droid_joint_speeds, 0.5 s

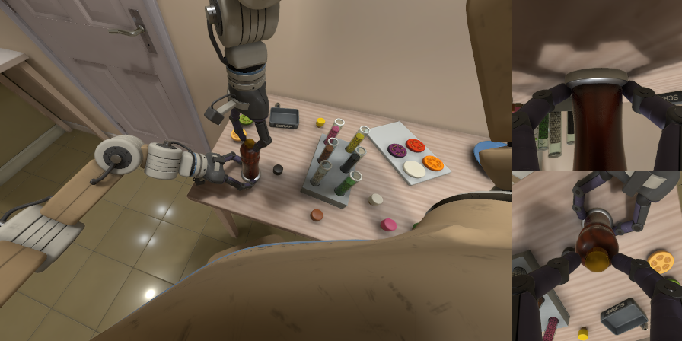R joints 127 6 -104 102 -72 32 160, 345 -87 159, 0 0 -100, 89 45 0, 30, tips 0 -24 146, 0 23 147. L joints 50 15 -58 97 -61 -15 -37, 346 -79 18, 0 -79 -61, 100 -1 1, 49, tips 0 33 146, 0 -33 147. Torso joints 467. Base. Head -18 59. Camera 88 -20 470, 49 -16 -86, -30 -95 0

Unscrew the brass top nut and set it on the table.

[0.01, 0.00, -0.02, 0.00, 0.02, 0.01, -0.12, 0.85, 0.000, 0.009, -0.001, 0.000, -0.011, 0.000, 0.00, 0.00, 0.00, 0.00, 0.00, 0.00, 0.00, 0.63, 0.000, 0.000, 0.000, 0.000, 0.000, 0.000, 0.000, 0.000, 0.000, 0.000, 0.00, 0.00]
